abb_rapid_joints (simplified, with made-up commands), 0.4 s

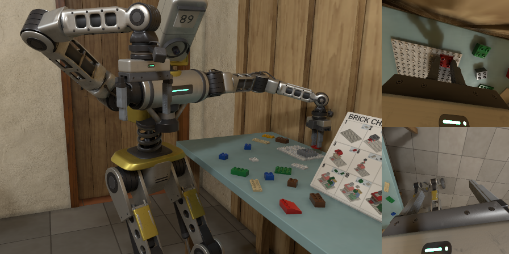R joints -13 129 31 103 -51 92 -151, 369 -321 344, 0 0 -100, 0 -100 0, 110. L joints 104 95 -119 62 -84 76 -143, 266 691 55, 0 0 -100, 94 -34 0, 25. Torso joints 349. Base. Camera 1036 -780 497, -72 65 -23, 67 74 1
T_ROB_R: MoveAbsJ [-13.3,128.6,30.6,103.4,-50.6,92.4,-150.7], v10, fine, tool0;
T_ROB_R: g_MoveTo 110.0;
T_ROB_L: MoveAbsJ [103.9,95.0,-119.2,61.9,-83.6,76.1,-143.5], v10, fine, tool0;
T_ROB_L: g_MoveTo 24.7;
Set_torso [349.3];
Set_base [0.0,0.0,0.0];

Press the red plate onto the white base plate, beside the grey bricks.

T_ROB_L: MoveAbsJ [103.1,94.5,-120.3,61.3,-82.4,74.7,-143.4], v20, fine, tool0;
T_ROB_L: g_MoveTo 0.0;
Set_base [0.1,0.0,0.0];
